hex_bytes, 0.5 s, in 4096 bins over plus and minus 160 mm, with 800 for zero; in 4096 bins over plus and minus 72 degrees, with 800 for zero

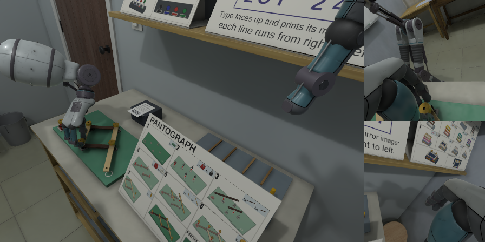R 192 87 175, 0 100 -1, 100 0 7, 119, tips 21 -14 152, 30 130 154, 6 130 155. L -380 541 606, -2 100 1, 10 0 99, 23, tips 23 -36 153, 33 -78 154, 9 -79 155. Base. Camera 609, 3 58 81, 100 -6 0

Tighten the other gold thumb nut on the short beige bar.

80080080080080080000080080080080080080080080080080D7FC8008047FD192C5C7F17F980080D7F1800800800800800800800
